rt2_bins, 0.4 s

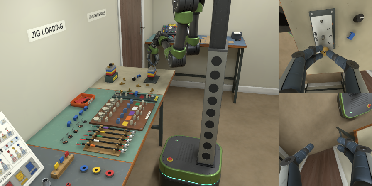R 169 -568 178, 0 0 -100, 25 97 0, 62, tips 0 -40 145, 12 39 146, -12 39 147. L 375 -156 121, 0 0 -100, 99 -15 0, 7, tips 0 10 142, 12 -14 146, -12 -14 145. Base. Camera -155 1704 743, 30 -86 -41, -95 -32 -2

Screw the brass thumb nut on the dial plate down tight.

0 128 128 128 128 128 128 128 128 128 128 128 128 128 128 128 128 128 127 128 128 128 78 255 128 128 128 128 128 128 128 128 128 128 128 128
